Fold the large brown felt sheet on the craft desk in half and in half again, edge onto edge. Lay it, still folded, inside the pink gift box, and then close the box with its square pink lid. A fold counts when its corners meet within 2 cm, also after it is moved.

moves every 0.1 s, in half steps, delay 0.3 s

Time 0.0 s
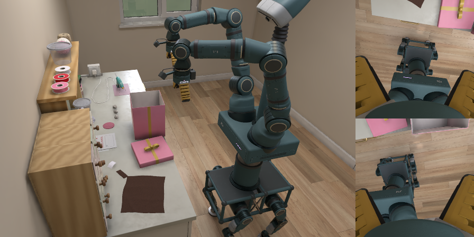C534 R497642591500600500472500596087e575591623 L507641499500600500472500596087e591594487

hold
L497506500500502500500
L493514498500506500497
L485528491500516500500
L477544487500524500500
L471560482500530500496
L468568482500534500493
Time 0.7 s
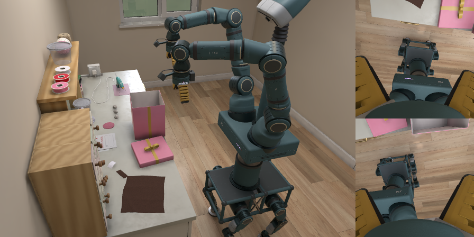C534 R497641591500600500472500596087e575591623 L506644499500600500478500598084e589595487

L465568481500536500500
L465568481500538500496
L464570480500536500500
L466570479501536502496
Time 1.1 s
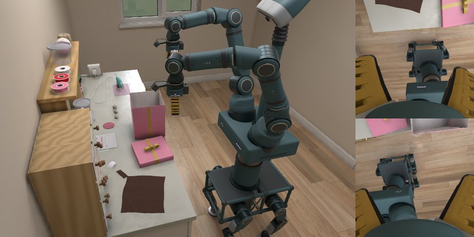C534 R497641591500600500472500596087e575591623 L499658495500600500503500600078e582598485

L467568480500536503500
L465570481498536501496
L465568481500536500500
L465570481500536500496
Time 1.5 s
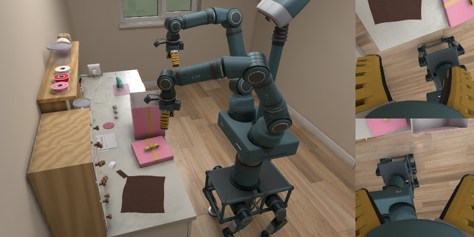C534 R497641591500600500472500596087e575591623 L491673490500600500531500595072e573605482

L464570480501536502500
L465570481501538502495
L467570480498536501500
L465570481498536501496
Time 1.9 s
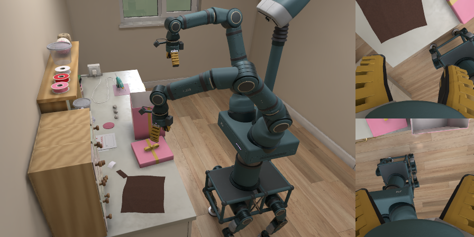C534 R497641591500600500472500596087e575591623 L483689486500600500555500583066e563614479

L465570481500536500500
L465570481500536500495
L466570479500536500500
L465570481501536502495
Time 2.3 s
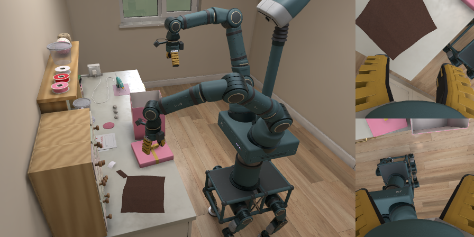C534 R497641591500600500472500596087e575591623 L476704482501600500576500565060e554625477

L467568480500536503500
L467568480498536501496
L467570480500536500500
L465570481500536500495
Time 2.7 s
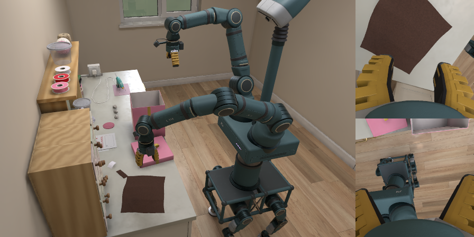C534 R497642591500600500472500596087e575591623 L468719478500600500591500541053e546639475

L469558483498536501500
L479544489500536503500
L481550492501528502500
L479572489500516500500
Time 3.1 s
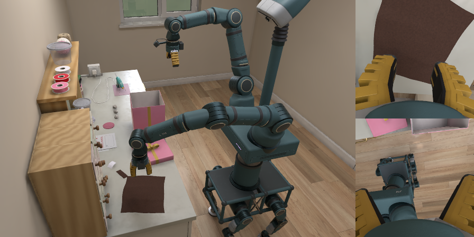C534 R497642591500600500472500596087e575591623 L461734474501600500599499515047e540655475

L483586491
L492584496
L499562498
L502544499
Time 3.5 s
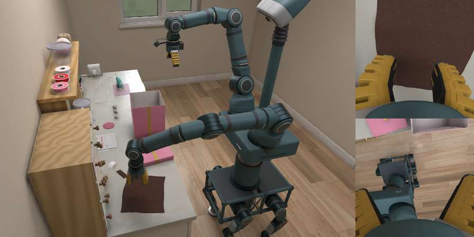C534 R497642591500600500472500596087e575591623 L457748472501600500600499501047e536671478

L500530500
L498524501
L500514500
hold
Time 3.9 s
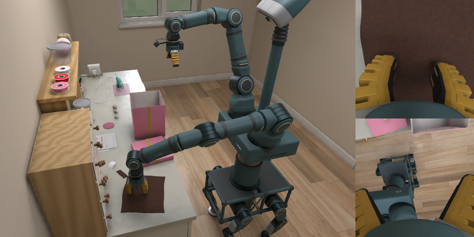C534 R497641591500600500472500596087e575591623 L457758471501600500600499501047e535679480

L500504500
hold
L501504502500500500497
L504504502
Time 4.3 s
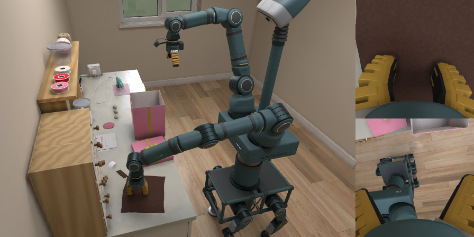C534 R497641591500600500472500596087e575591623 L457761471500600500600500501047e535681481

L510504503500496500500
L522504503500492500500
L536504504500486500500
L549504507502482499500
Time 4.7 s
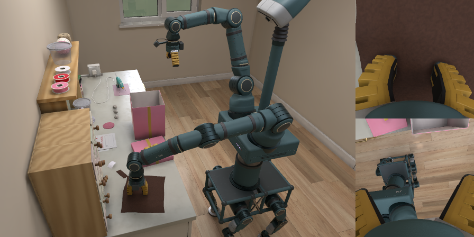C534 R497642591500600500472500596087e575591623 L457761472500600500600500502046e535679479

L555504508502478499500
L555504508500478500500
L553504509499480498500
L542504508500484497500e515468486
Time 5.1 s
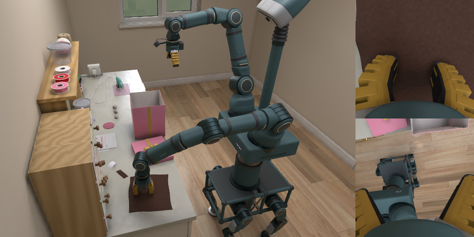C534 R497641591500600500472500596087e575591623 L466761473499600500599500514046e538667473

L528504503502490499500
L516504500502494499500
hold
hold
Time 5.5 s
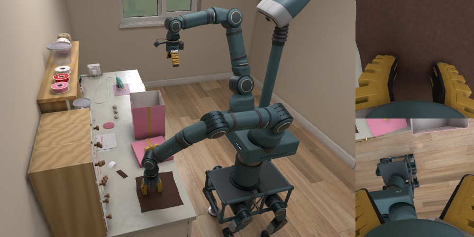C534 R497641591500600500472500596087e575591623 L475761475500600500597500526046e541659470

L503504500
hold
L503498500
L501488502
L494472499
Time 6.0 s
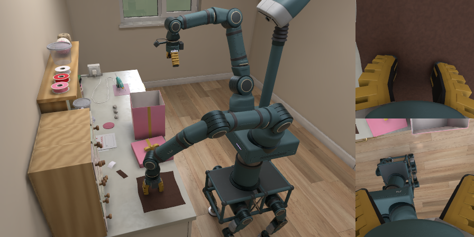C534 R497642591500600500472500596087e575591623 L476761475500600500596500527046e541659470

L485460497
L464464490500500497500
L438482482501500494500
L435506482501500494500
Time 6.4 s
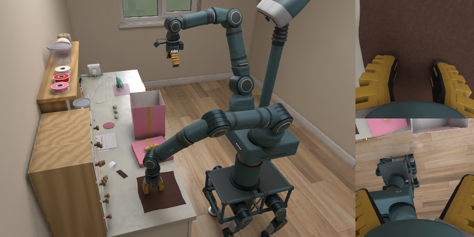C534 R497642591500600500472500596087e575591623 L475758475500600500596500527046e542657470

L455524487502502496500
L477530493
L490528497
L497524500
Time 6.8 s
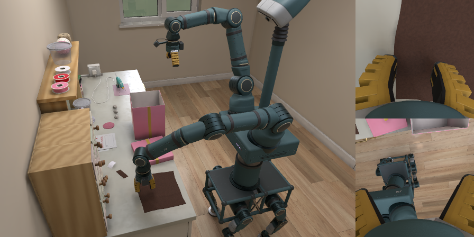C534 R497642591500600500472500596087e575591623 L463754471504600501596496527046e537671476

L500520500
L500514500
hold
hold
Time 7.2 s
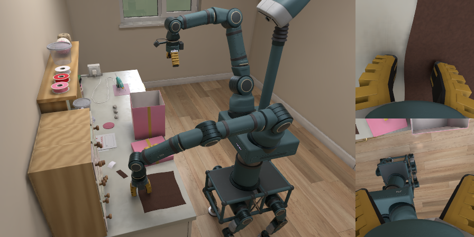C534 R497642591500600500472500596087e575591623 L461760471504600501596496526046e536677477

L500504500499500498485
L493504498
L489502496500500500471
L484502495
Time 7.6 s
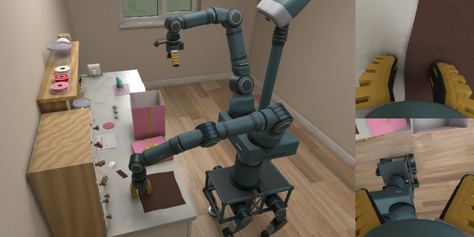C534 R497641591500600500472500596087e575591623 L461761471504600501596496526046e536677478

L485504497
L493504501
hold
hold
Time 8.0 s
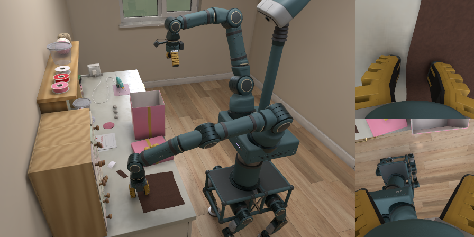C534 R497642591500600500472500596087e575591623 L458761470503600501596496526020e535683481

L500502500500500500490
L500502500500500500490
L500502500500500500490
hold
L499502498500500500495
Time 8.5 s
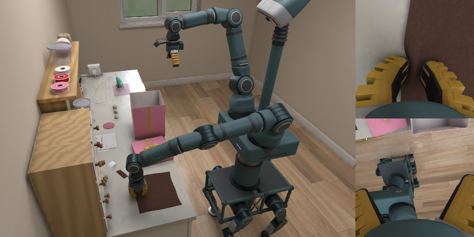C534 R497641591500600500472500596087e575591623 L458761470504600501596496526019e535684482

hold
hold
hold
L500498500
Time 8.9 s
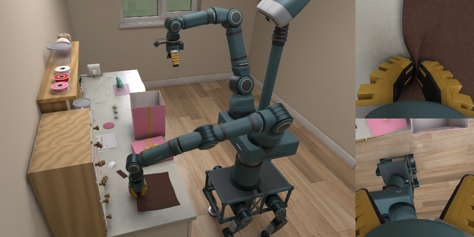C534 R497641591500600500472500596087e575591623 L458761470504600501596496526004e535685482

L501494502500500500496
L504488502
L512480503498500501506
L525464506500498503500
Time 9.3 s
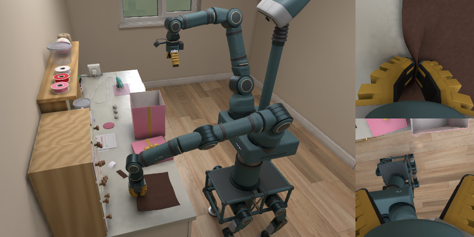C534 R497642591500600500472500596087e575591623 L458761470504600501596496526002e535683481

L536448510501500504500
L543438512499500506500
L547436514
L551440516
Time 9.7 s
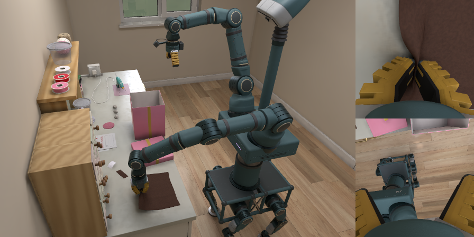C534 R497642591500600500472500596087e575591623 L463753471502600501596498526006e538667475

L554446517500500500500
L555466515
L556490517
L545522513
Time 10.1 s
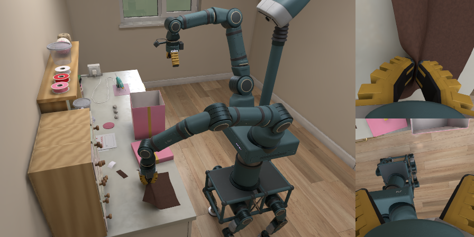C534 R497642591500600500472500596087e575591623 L474740474500600500596501527004e545646470

L535542509
L524540504
L515528503
L507512502
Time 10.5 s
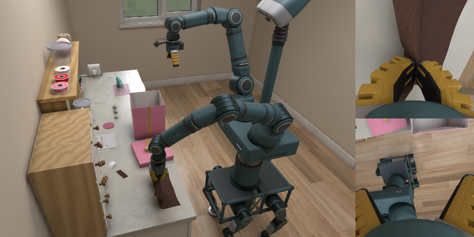C534 R497642591500600500472500596087e575591623 L484743477500600500596500527004e548640469

hold
hold
hold
hold
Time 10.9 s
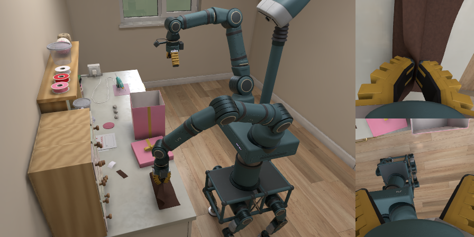C534 R497641591500600500472500596087e575591623 L486747478500600500596500527004e548641469

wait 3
L503508500
L506516501
L510522500
L511526501
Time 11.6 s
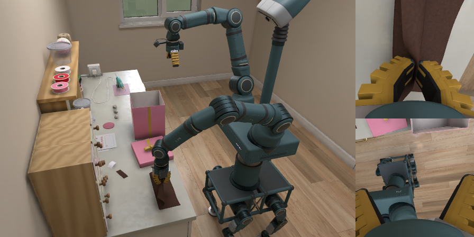C534 R497641591500600500472500596087e575591623 L486747478500600500596500527004e548641469

L511524501
L507518502500498500540
L506510501500498500540
L503504500500500500540
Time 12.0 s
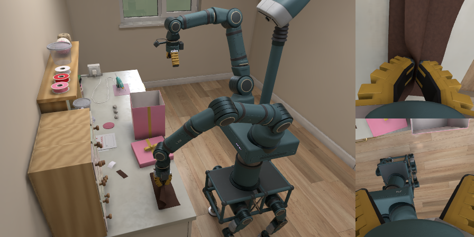C534 R497641591500600500472500596087e575591623 L488752478500600500596500527004e547644469

L500498500500500500540
L497498500500500500538
hold
L500500500
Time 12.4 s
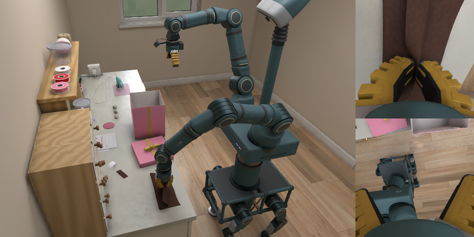C534 R497641591500600500472500596087e575591623 L489754478500600500596500527023e547644469

hold
hold
hold
L500488500
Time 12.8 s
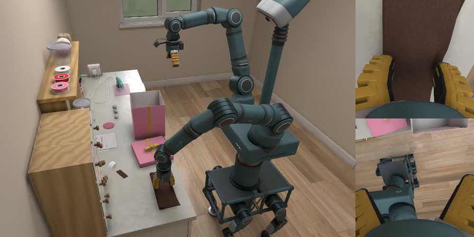C534 R497642591500600500472500596087e575591623 L489754478500600500596500527051e547644469

L503470500
L507442502
L510426503500498500500
L507436502500486500500
L508460504500472500500
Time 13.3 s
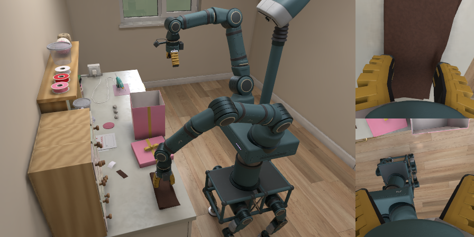C534 R497642591500600500472500596087e575591623 L489749478500600500596500527051e549639469

L507476502500464500500e511480504
L508480501502462499500
L510480500502462499500
L510478503500462500500
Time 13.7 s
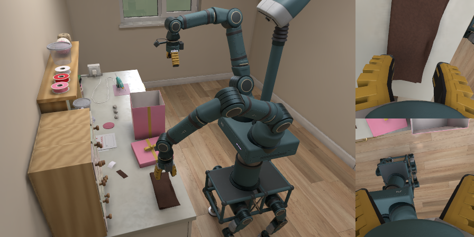C534 R497642591500600500472500596087e575591623 L491737479499600500591501541051e553631470

L510478503500462500500
L508478504500462500500
L510478503500462500500
L510476503499462498500
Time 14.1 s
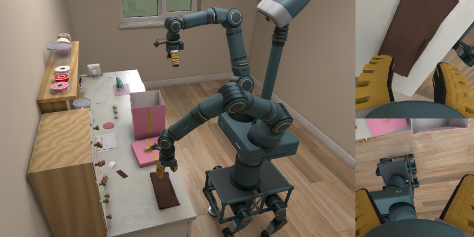C534 R497642591500600500472500596087e575591623 L493732479500600500576500565051e556626472

L510476503499462498500
L510478503500462500500
L510480503500466500500
L510482503500470500500
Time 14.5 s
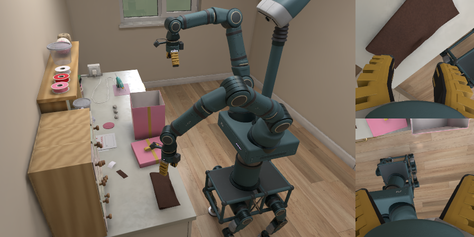C534 R497642591500600500472500596087e575591623 L495727480500600500554500584051e558621475

L506486501500476500500
L503492500500484500500
L501496502
hold
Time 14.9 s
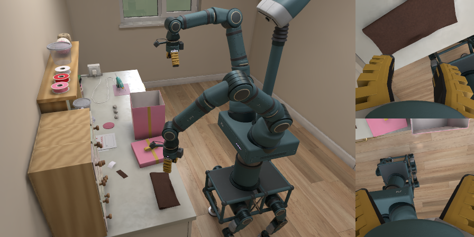C534 R497642591500600500472500596087e575591623 L497723480500600500531500595051e560618477

L500500500
hold
hold
L497508500500496500500
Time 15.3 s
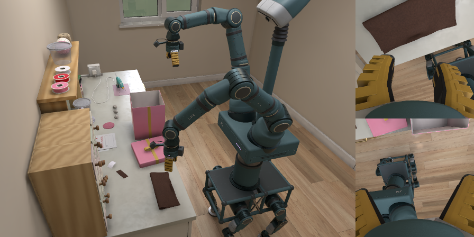C534 R497642591500600500472500596087e575591623 L497722480500600500527500596051e560617478

L496518498500490500500
L490532497500482500500
L488546497500474500500
L485558497500468500500
L484564495500464500497
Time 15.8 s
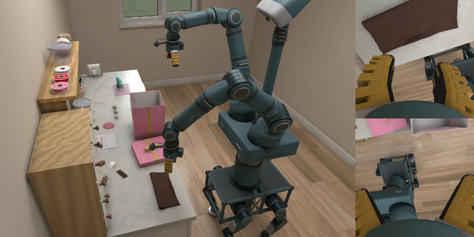C534 R497641591500600500472500596087e575591623 L496726480500600500520500598051e558619478

L482564494500464500500
L482562496501464502500
L485554497500466500500
L488548497500470500500
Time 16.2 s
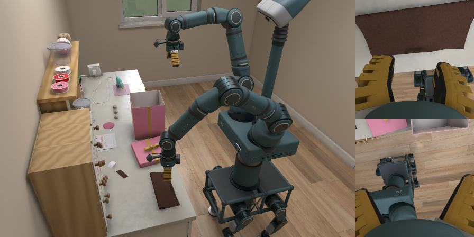C534 R497642591500600500472500596087e575591623 L493740479500600500494500600051e550629480

L492552499498480501500
L496554498
L497544500
L499532498
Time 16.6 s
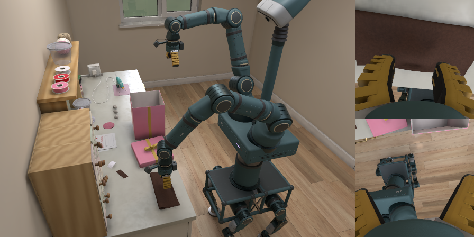C534 R497641591500600500472500596087e575591623 L490751478500600500472500596050e544638482

L500524500
L502520499
L500512500
hold
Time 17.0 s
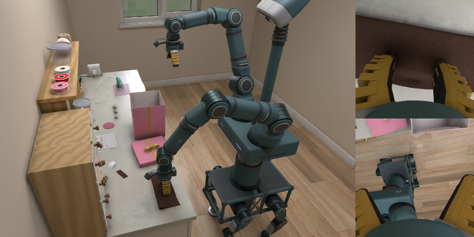C534 R497641591500600500472500596087e575591623 L489759478500600499472501596050e541643482

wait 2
L500502500500500500490
L500502500500500500490
L499504498500500500490
L497504500
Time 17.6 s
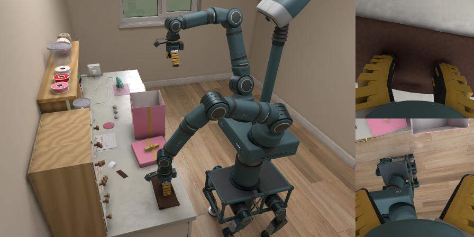C534 R497641591500600500472500596087e575591623 L489760478500600500472500596050e541644482

L497504500502500499490
L497504500500500500490
L497504500500500500490
L497504500500502500490
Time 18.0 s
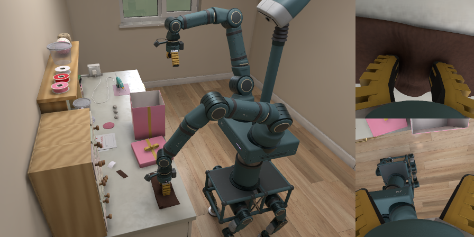C534 R497641591500600500472500596087e575591623 L489760478500600500472500596035e541645482

L497506500500502500490
L497506500500500500500
hold
L500504500500500500490
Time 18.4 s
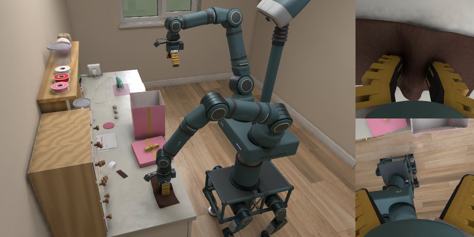C534 R497641591500600500472500596087e575591623 L488760478500600500473500596034e540645482

L501504502500500500490
L501504502500500500490
L501504502500500500490
L500504500502500499490
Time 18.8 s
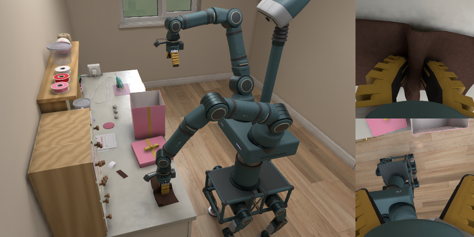C534 R497642591500600500472500596087e575591623 L488760478500600500472500596019e540645482

hold
L501504502500502500494
L501502502500502500494
hold
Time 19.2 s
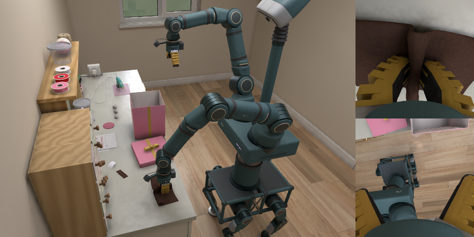C534 R497641591500600500472500596087e575591623 L488761478500600500472500596011e540645481

L502492499
L503478498
L505454494
L509430488
